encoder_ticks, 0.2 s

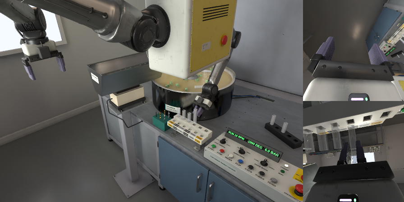R joints 27 65 -112 104 27 8 -13, 127 -265 192, 4 71 -71, -100 5 0, 17. L joints 10 117 -19 132 106 -67 32, 313 438 634, 0 0 -100, 0 -100 0, 94. Torso joints 605. Base. Camera -438 622 858, 65 -59 -48, -69 -72 -6
2355,2785,776,3234,2356,2139,1897,17,2165,3379,1828,3553,3250,1285,2413,94,605,0,0,2048

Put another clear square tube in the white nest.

2352,2781,778,3230,2356,2137,1897,10,2165,3379,1828,3553,3250,1285,2412,94,605,0,0,2048
